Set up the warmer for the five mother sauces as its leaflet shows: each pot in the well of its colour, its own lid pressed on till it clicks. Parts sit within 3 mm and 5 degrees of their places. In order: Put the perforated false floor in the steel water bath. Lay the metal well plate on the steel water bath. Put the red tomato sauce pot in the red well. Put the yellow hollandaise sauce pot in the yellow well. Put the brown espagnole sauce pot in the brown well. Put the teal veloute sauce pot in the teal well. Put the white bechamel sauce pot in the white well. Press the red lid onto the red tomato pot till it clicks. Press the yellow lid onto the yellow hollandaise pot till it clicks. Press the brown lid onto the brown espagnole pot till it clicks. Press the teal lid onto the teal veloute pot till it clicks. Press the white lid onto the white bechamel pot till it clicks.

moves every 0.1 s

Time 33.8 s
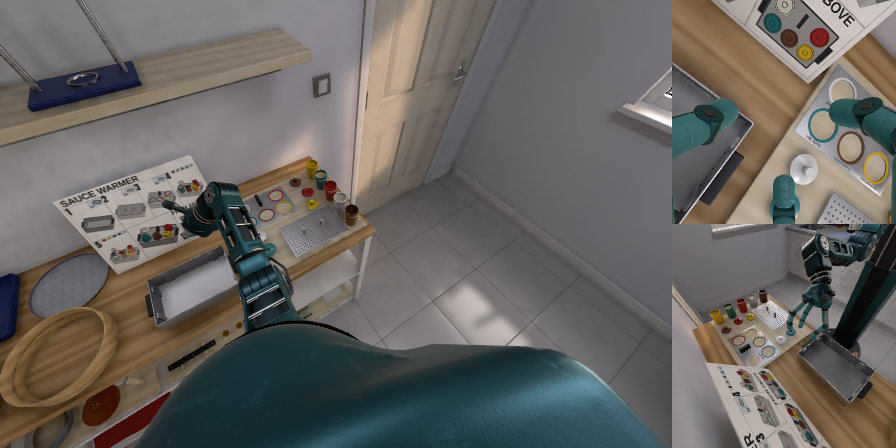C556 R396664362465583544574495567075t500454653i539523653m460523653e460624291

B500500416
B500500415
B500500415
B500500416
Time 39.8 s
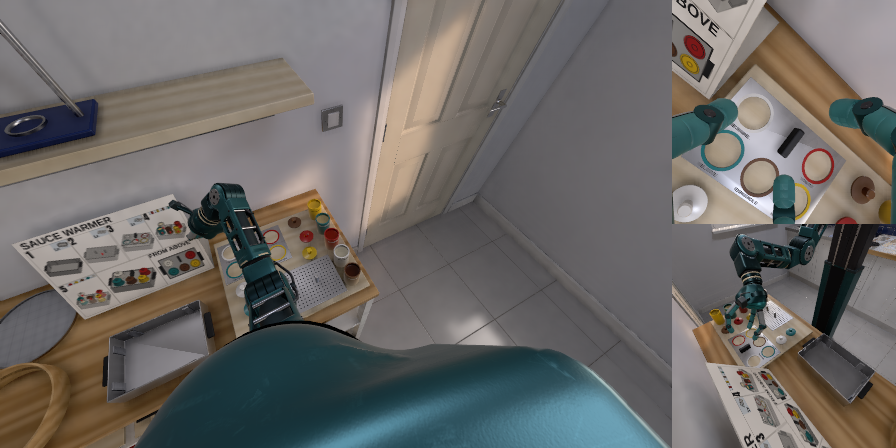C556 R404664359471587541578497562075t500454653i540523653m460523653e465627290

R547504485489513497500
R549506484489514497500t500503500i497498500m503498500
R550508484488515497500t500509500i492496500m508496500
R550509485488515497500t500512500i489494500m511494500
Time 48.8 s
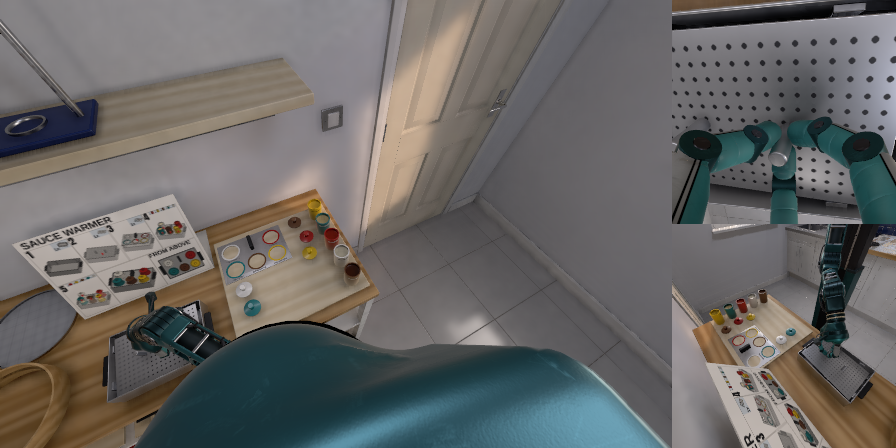C556 R378696283482598500597518487006t500489651i510506652m490506652e465644253

R500507503492500502500
R500509503492500502500
R501513503495500501500
R501516503497500501500
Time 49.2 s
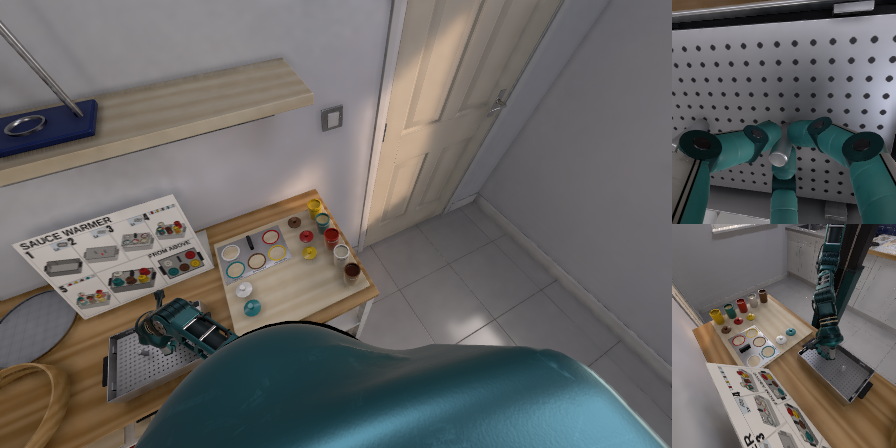C556 R378701283480598491597518485006t500489651i510506652m490506652e465643255

R501518502
R501515501
R501511500
R500507501
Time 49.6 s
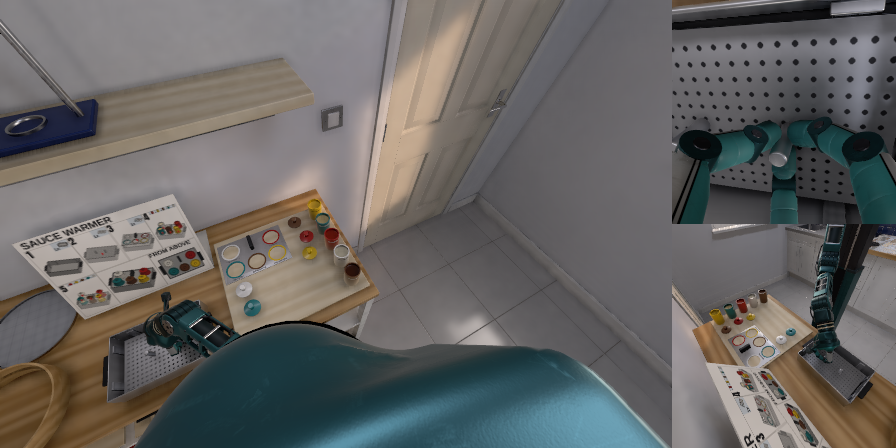C556 R378707284480597490597519485006t500489651i510506652m490506652e464642256

R500503500
hold
Ri469482474m531483474
hold
R500500500500500500500t500519488i475486482m525486482
Rt500507496i491495495m509495495
Rt500499500i501500500m499500500
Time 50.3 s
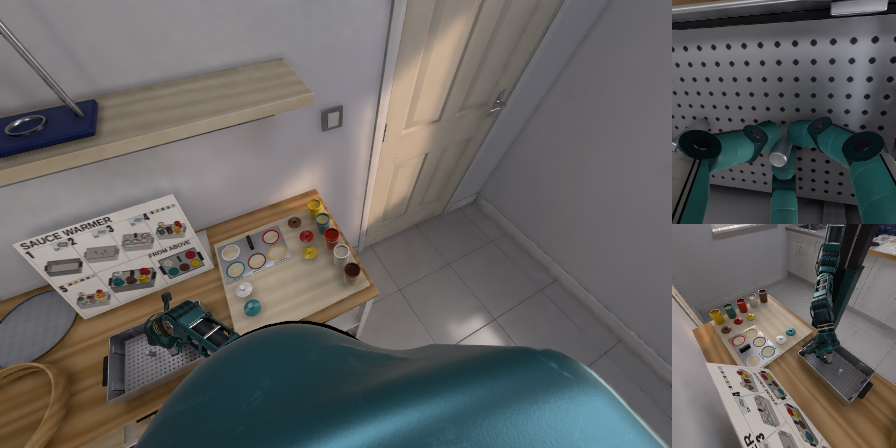C556 R378707284480597490597518485008t500488652i511506652m490506652e463642256

Rt500499500
Rt500499500i501501500m499501500
Rt500498500i501501500m499501500
Rt500495500i504502500m495503500
Rt500495500i505503500m495503500
Rt500497500i504502500
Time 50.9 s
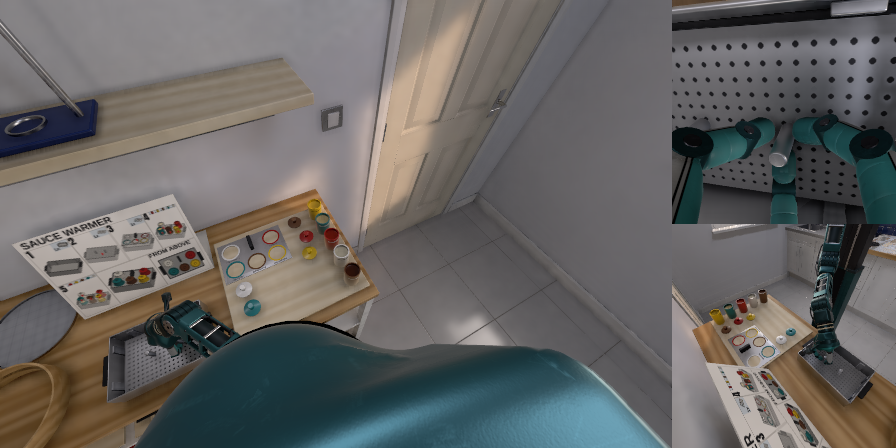C556 R378708284480597490597519485019t500482652i515509652m485509652e463642256

Ri502501500m498501500
R500499500
R500492500
R501482500t500496500i502501500m497501500
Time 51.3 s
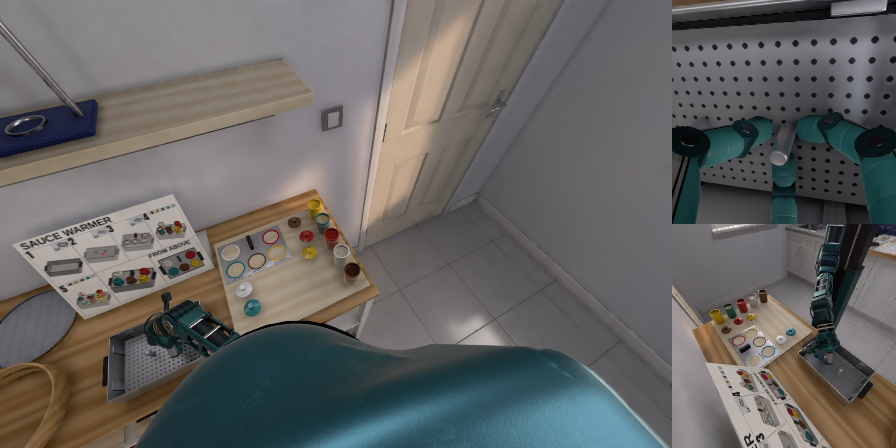C556 R378706284480597490597519485022t500481652i517510652m483510652e464642256

R502467502500500499500t500495500i504502500m496502500
R503456507
R508454518502499498500
R513458528503499496500
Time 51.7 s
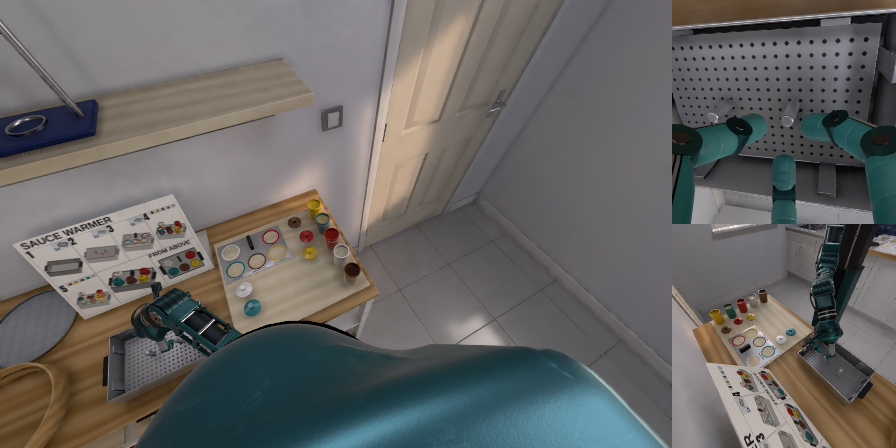C556 R379690287481598491597518485030t500476652i520512652m480512652e464643257

R517466538503499496500
R519472544502499496500
R522477546502498496500
R522479547503498496500
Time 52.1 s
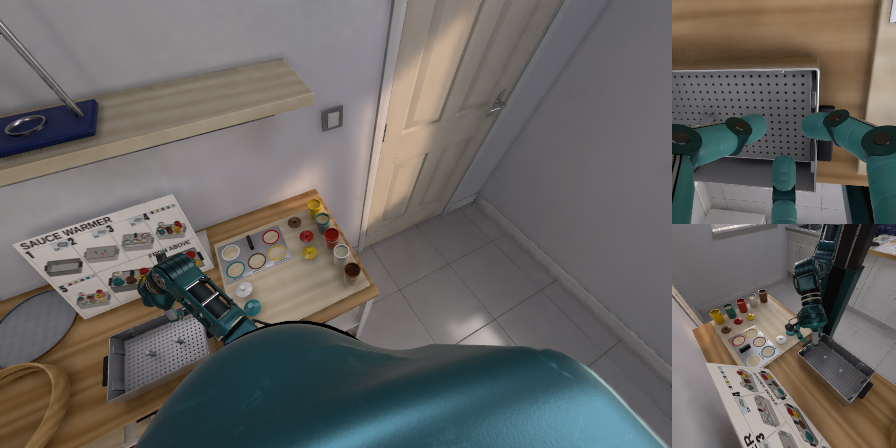C556 R388678305486599495598513488031t500476652i521512652m479512653e462640265

R522482548503499496500
R523483549503499496500
R523485549503499496500
R523487549503499496500
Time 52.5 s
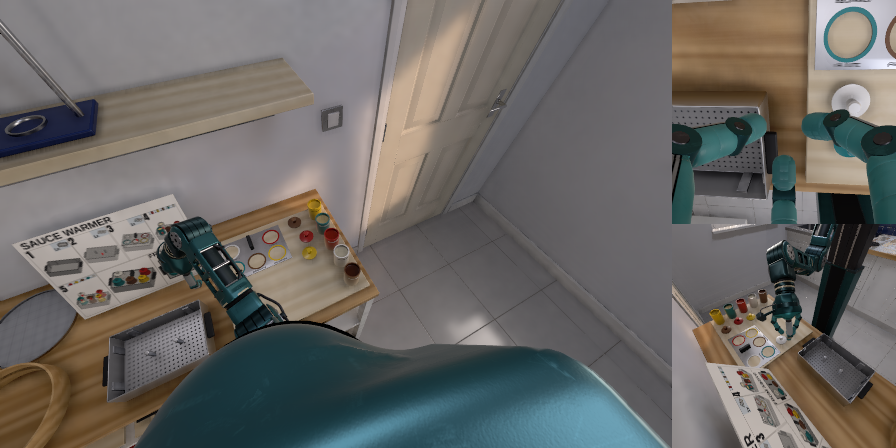C556 R397671325491600499599509490031t500476652i521512652m479512653e461634276

R523489549503499496500
R523490550503499496500
R523492550504499496500
R523493549504499496500
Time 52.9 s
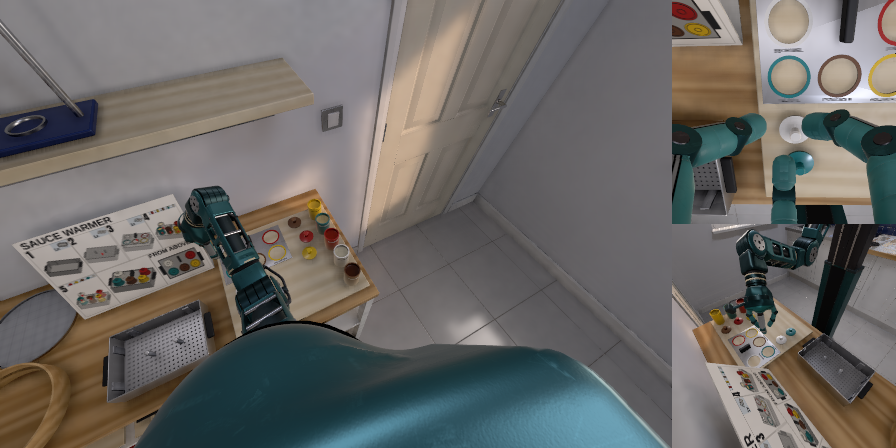C556 R407667346497600503600503492031t500476652i521512652m479512653e461626289

R523495549503499496500
R522497546503499497500
R517498536503499498500
R511499523
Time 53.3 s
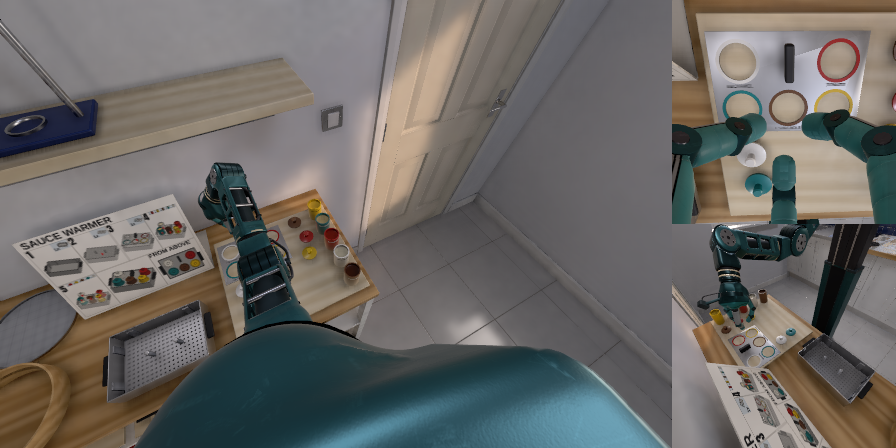C556 R416665364501600506600499493031t500476652i521512652m479512653e462616300

R505499511
hold
hold
hold
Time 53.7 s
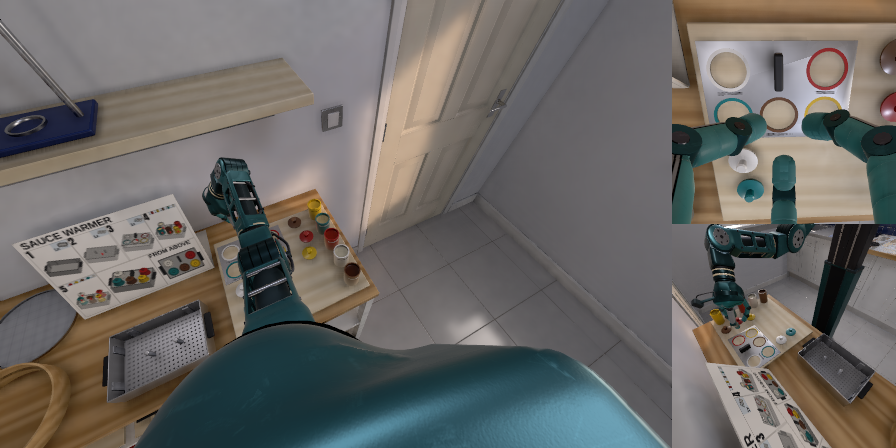C556 R417665367501600507600499494031t500476652i521512652m479512653e463614303

R500500500
R500502500
R500507500e500506500
R500514500e500514500
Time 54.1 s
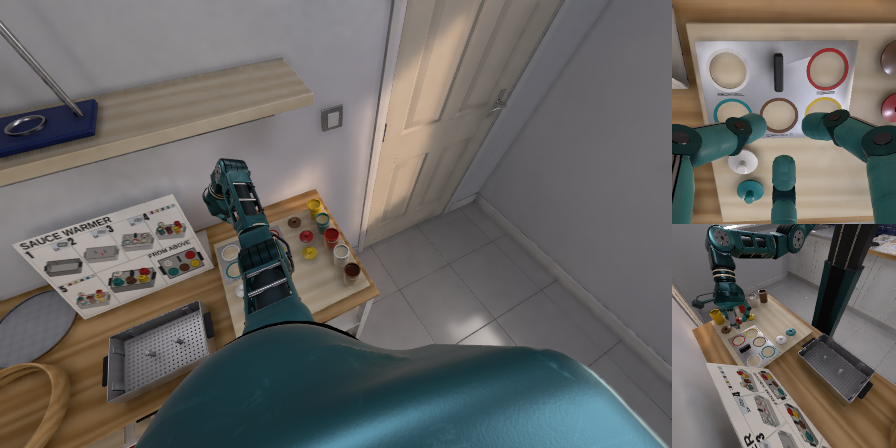C556 R417666367501600507600499494031t500476652i521512652m479512653e462614302

R500521500e500520500
R500525500e500521500
R500524500e500520500
R500521500e500519500
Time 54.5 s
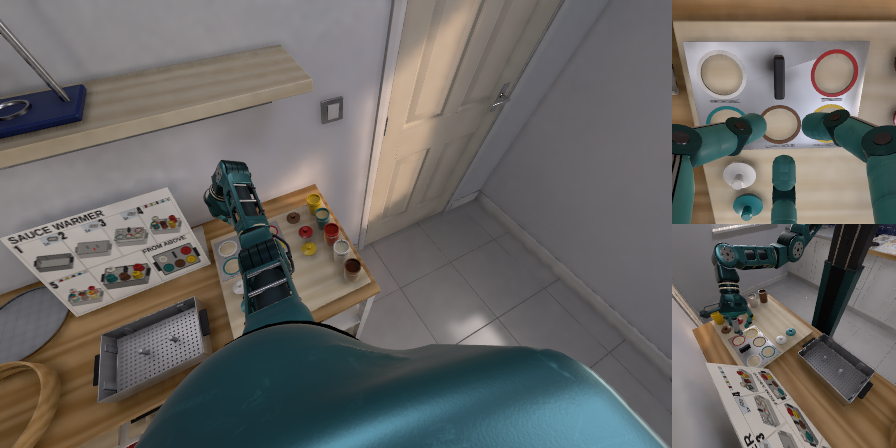C556 R417667367501600507600499494031t500476652i521512652m479512653e463614302

R500518500e500519501
R500518500e500520501
R500520500e500521500
R500520500e500520500
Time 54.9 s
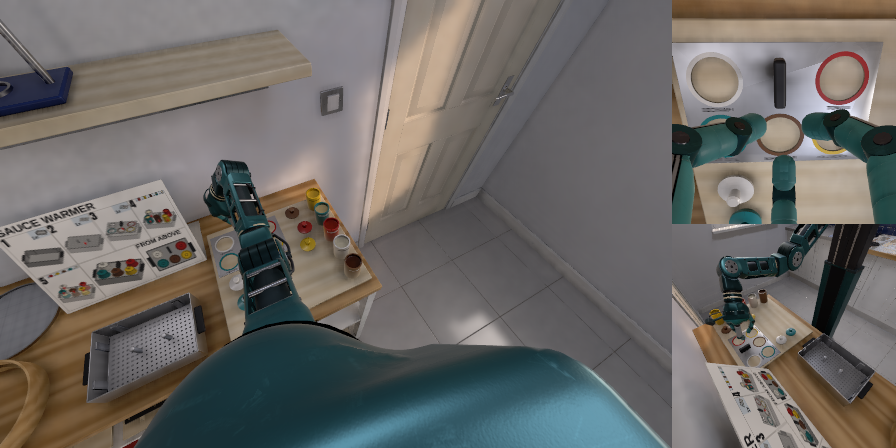C556 R417667367501600507600499494031t500476652i521512652m479512653e463614302

R500519500e500520500
R500519500e500520500
R500518500e500520501
R500514500e500519501
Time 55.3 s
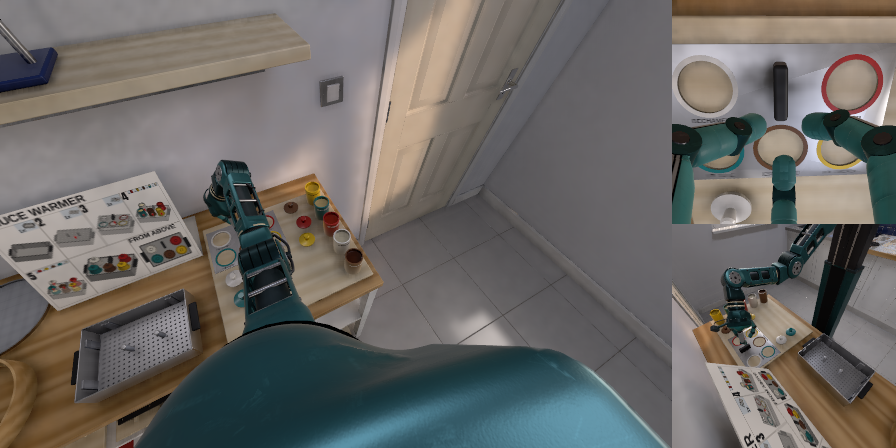C556 R417667367501600507600499494031t500476652i521512652m479512653e463614302

Re500511501
hold
hold
hold
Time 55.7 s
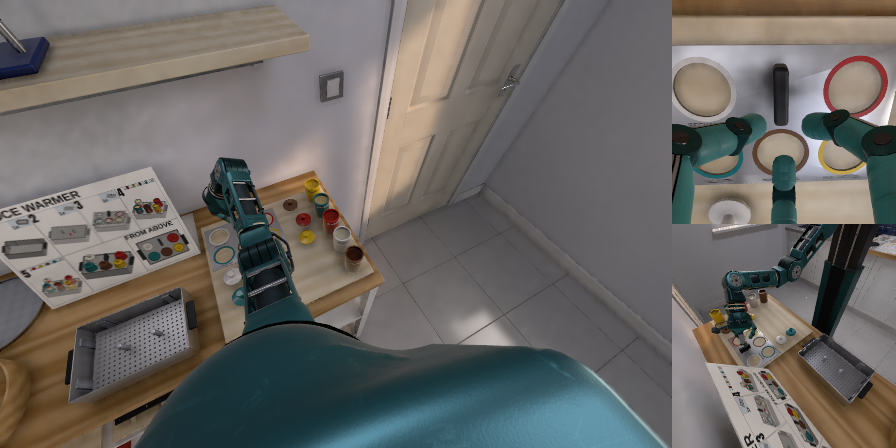C556 R417665367501600507600499493031t500476652i521512652m479512653e462614302

hold
R500507500
R500515500
R500525499
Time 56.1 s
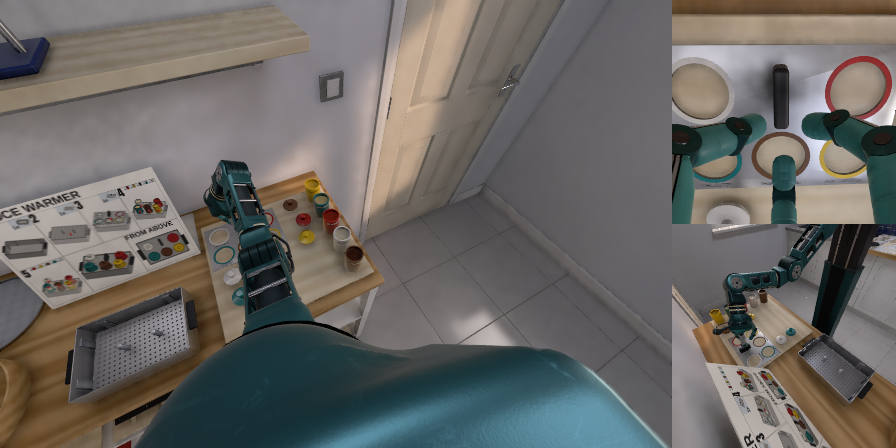C556 R417668367501600507600499493031t500476652i521512652m479512653e463614302

R499530499
R500526499
R500518500500500500500
R500509501
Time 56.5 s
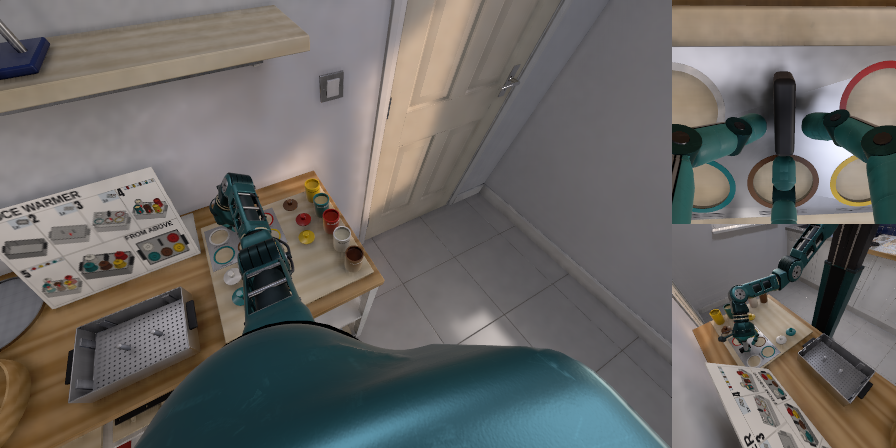C556 R417678367502600507600499494031t500476652i521512652m479512653e462614302

R500503500
hold
hold
Rt500502500i498499500m503499500
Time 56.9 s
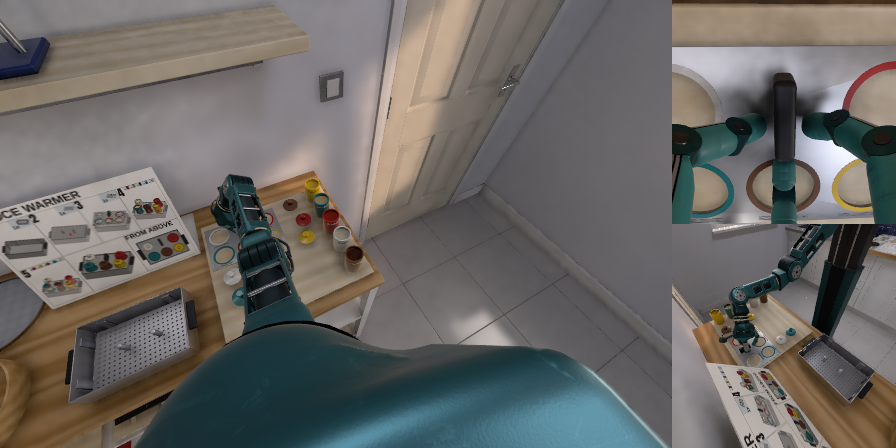C556 R417679367502600507600499493031t500476652i521512652m479512653e462614303

Rt500504500i496497500m504497500
hold
Rt500504500i495497500m505497500
Rt500504500i495497500m505497500
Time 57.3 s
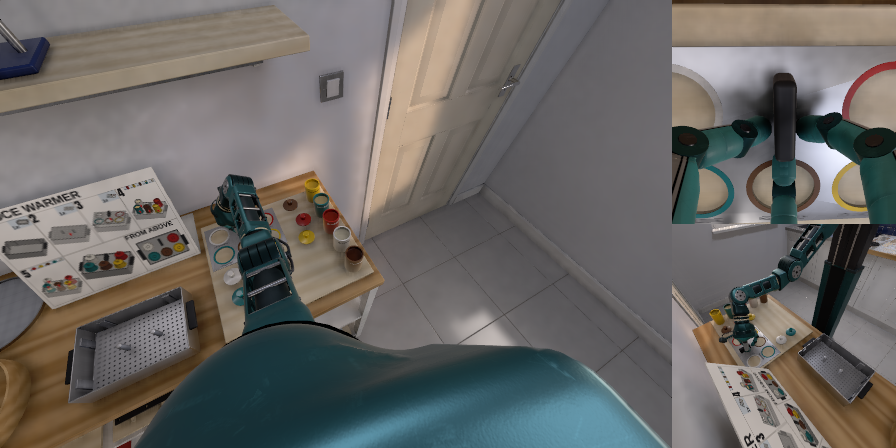C556 R417679367502600507600499493021t500481652i516509653m484509653e462614302

Rt500504501m505497500
Rt500504501i495497500m505497500
Rt500505500i499500500m505497500
Rt500505498i493496497m506496497
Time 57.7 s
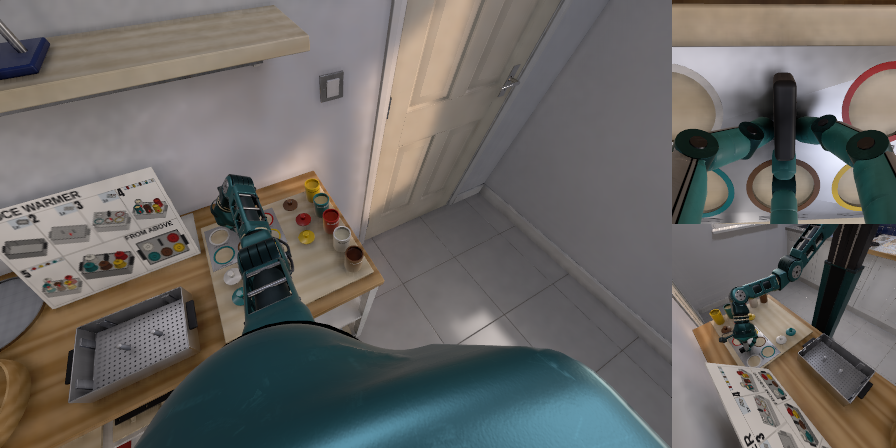C556 R417679367501600507600499493014t500484653i514508654m488507654e462614303

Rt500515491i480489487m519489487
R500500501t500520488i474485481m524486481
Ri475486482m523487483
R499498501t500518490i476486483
